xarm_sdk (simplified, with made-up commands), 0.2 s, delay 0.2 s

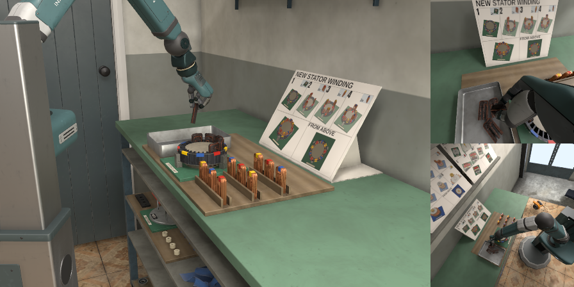R 513 -367 173, 54 29 -79, -18 -87 -45, 0, tips 9 38 123, 17 57 125, 7 45 62. Base. Camera -871 -470 462, 96 3 -29, 3 -100 -1
arm.set_servo_cartesian([513.3, -366.9, 172.7, -150.4, -24.8, -25.4])
arm.set_gripper_position(0)
arm.move_thumb(9.1, 38.3, 122.5)
arm.move_index(16.6, 56.6, 124.5)
arm.move_middle(6.7, 45.3, 62.4)
base.move(0.0, 0.0, 0.0)

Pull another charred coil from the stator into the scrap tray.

arm.set_servo_cartesian([600.6, -383.6, 166.3, -143.9, -7.4, -30.7])
arm.move_thumb(23.5, 71.1, 104.7)
arm.move_index(22.4, 26.1, 107.2)
arm.move_middle(6.7, 45.3, 62.3)
